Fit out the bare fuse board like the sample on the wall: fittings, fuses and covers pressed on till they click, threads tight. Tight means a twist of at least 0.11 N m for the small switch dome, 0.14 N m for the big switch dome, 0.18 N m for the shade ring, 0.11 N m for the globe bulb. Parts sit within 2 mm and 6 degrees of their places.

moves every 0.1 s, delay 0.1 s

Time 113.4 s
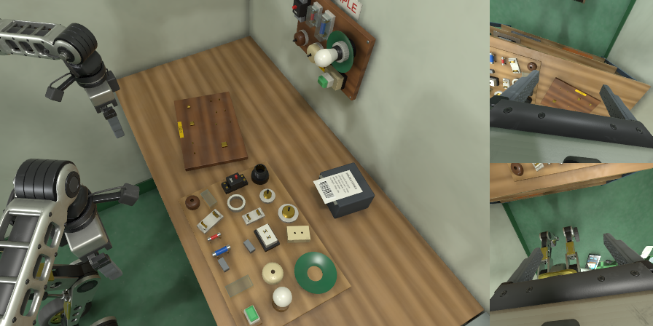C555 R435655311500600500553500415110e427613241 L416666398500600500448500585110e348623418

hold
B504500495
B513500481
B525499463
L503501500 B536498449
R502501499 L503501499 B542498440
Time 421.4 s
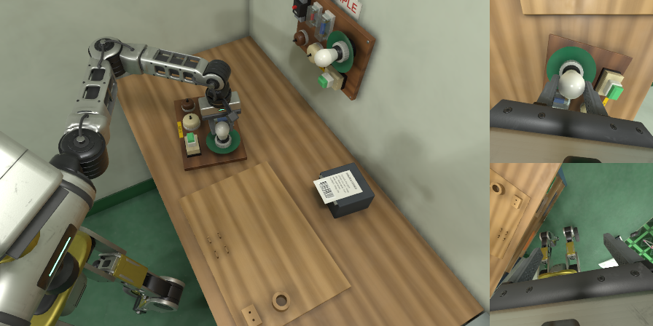C555 R462655248500600500478500402110e407612203 L480712427500600500400500496044e410653440

L500500499500554500500e500503500
L500500499499554500500
L500500499499554500500
L500500500500549500500
L500500500500542500500
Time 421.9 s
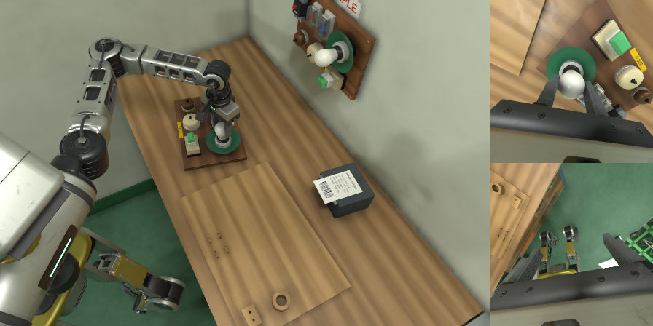C555 R462655248500600500478500402110e407613203 L480712427500600500444500583044e410654440

L500500500500529500500
L500500500500513500500
hold
hold
L499500500499500500510
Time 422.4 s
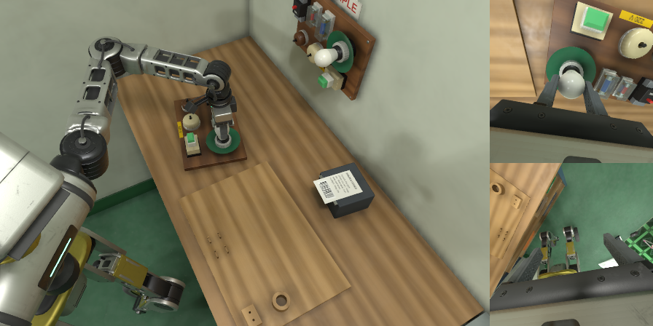C555 R462655248500600500478500402110e407613203 L480712427500600501476499597044e410653440

L499500500499500500506
hold
hold
L501500500501497500500e499504501
L501500500501486500500
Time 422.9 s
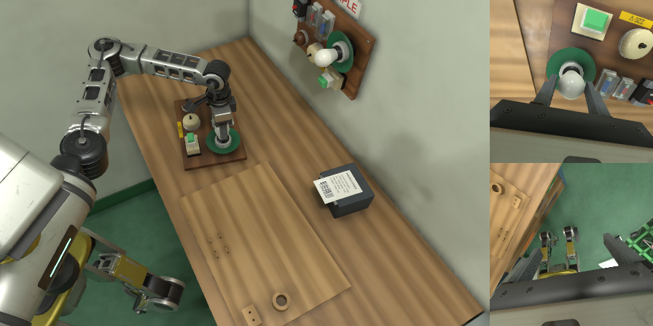C555 R462655247500600500478500402110e407612203 L480712427500600500475500597050e410654440

L500500499500473500500
L499501500500460500500
L500500500500450500500
L500500500500445500500e500501500
L500500500500444500500
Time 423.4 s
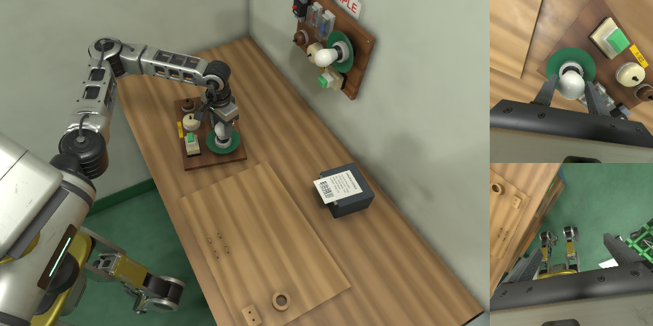C555 R462655247500600500478500402110e407613203 L480712427500600500419499559050e410654440

L500499500500445499500
L500500500500445499500
L500500500500445500500e501501500
L500500500500445500500
L500500500500444500500
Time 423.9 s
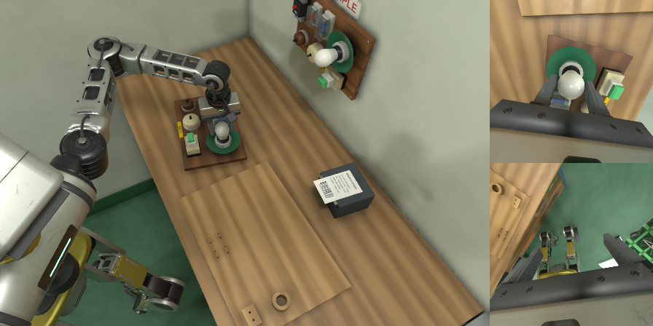C555 R462655247500600500478500402110e407613203 L480712427500600500409500459050e410654440

L500500500499444500500
L500500500500445500500e501501500
L500500500500445500500
L500500500500445500500
L500500500500444500500e501501500
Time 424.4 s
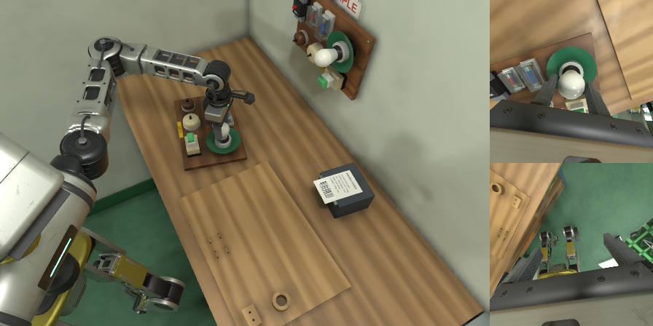C555 R462655248500600500478500402110e407613203 L480712427500600500492500400050e410653440

L500500500500445500500
L500500500500448500500
L500500500500460500500
L500500500500474500495
L500500500500487500500
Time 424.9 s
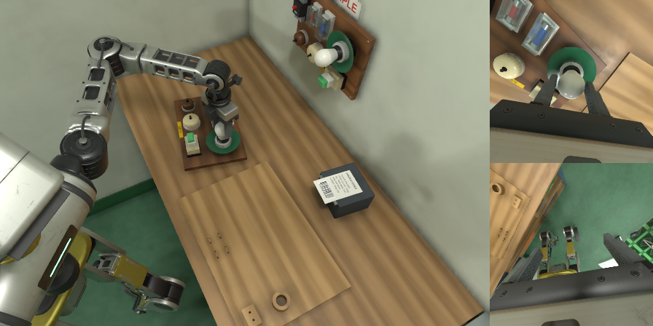C555 R462655247500600500478500402110e407613203 L480712427500600500573500431050e410653440

L500500500500497500495
hold
L500500500500502500500
L500500500500512500500
L500500500500525500495e501502500
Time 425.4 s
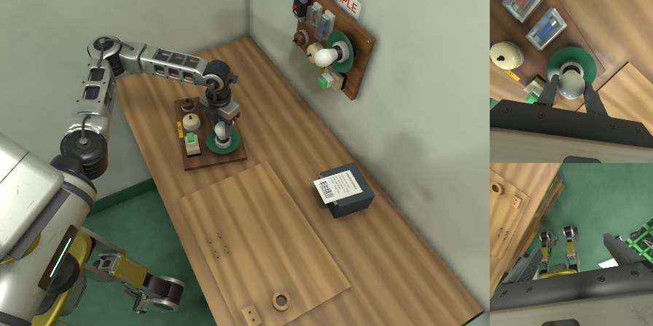C555 R462655247500600500478500402110e407613203 L480712427500600500575500434044e410652440

L500500500500539500500
L500500500500549500500
L500500500500553500500e501502500
L500500500500553500500
L500500500500553500500
